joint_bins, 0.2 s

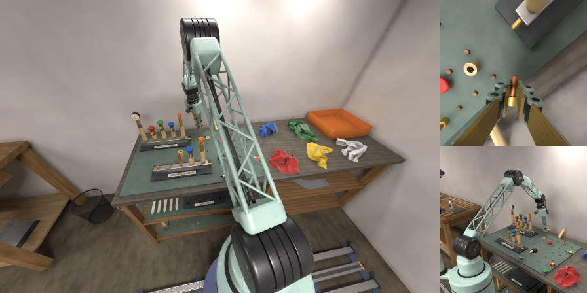R joints 26 54 79 -10 43 -112, 872 -455 87, 2 -14 -99, 100 6 1, 13. Torso joints 149. Base. Head -45 41. Camera 39 150 766, 53 -53 -66, -71 -70 0

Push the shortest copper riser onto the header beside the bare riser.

124 118 132 116 134 125 1 128 128 128 128 128 128
